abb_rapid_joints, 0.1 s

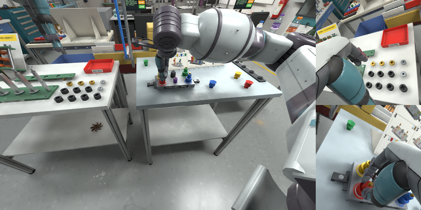R joints 118 74 -72 131 58 -107 96, 621 -383 76, 0 -1 -100, 68 -73 1, 7, tips 20 44 152, 33 73 154, 8 70 153. L joints 138 24 -74 99 68 -98 70, 768 -45 265, 0 0 -100, -100 0 0, 119, tips 22 14 152, 30 -130 154, 6 -130 154. Torso joints 287. Base. Camera 239 -51 379, 55 -44 -71, -62 -78 0
T_ROB_R: MoveAbsJ [117.7,73.5,-71.5,131.5,57.7,-106.9,96.0], vmax, fine, tool0;
T_ROB_R: g_MoveTo 7.1;
T_ROB_R: Set_thumb [20.4,43.7,152.2];
T_ROB_R: Set_index [33.4,72.6,154.1];
T_ROB_R: Set_middle [8.0,69.7,153.1];
T_ROB_L: MoveAbsJ [137.8,24.3,-73.9,98.8,68.2,-98.2,69.8], vmax, fine, tool0;
T_ROB_L: g_MoveTo 119.0;
T_ROB_L: Set_thumb [21.5,13.5,151.9];
T_ROB_L: Set_index [29.9,-129.7,153.6];
T_ROB_L: Set_middle [5.8,-130.2,154.5];
Set_torso [287.2];
Set_base [0.0,0.0,0.0];

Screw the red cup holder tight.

T_ROB_R: MoveAbsJ [117.6,73.8,-71.4,131.5,57.7,-106.2,95.2], vmax, fine, tool0;
T_ROB_R: g_MoveTo 0.0;
T_ROB_R: Set_thumb [20.9,44.1,152.2];
T_ROB_L: MoveAbsJ [137.8,24.2,-73.9,98.8,68.2,-98.2,69.7], vmax, fine, tool0;
